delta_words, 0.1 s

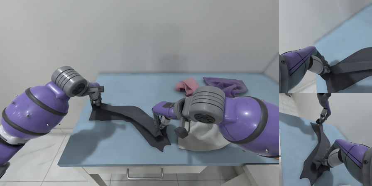R 78 396 259, 0 100 0, -63 0 78, 0, tips 14 42 125, 22 50 125, 4 51 126, -13 47 121. L -194 395 385, 0 100 0, 8 0 -100, 0, tips 17 -39 126, 22 -53 126, 8 -47 126, -12 -47 122. Base. Head 0 41. Camera 1278, 0 66 75, 100 0 0

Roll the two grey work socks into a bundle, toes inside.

R down 10 near 11 ccw 1t506533482i497482491m501489494r500500500 L left 1 down 10 near 12 ccw 1t503463481i497522490m497510494r500500500
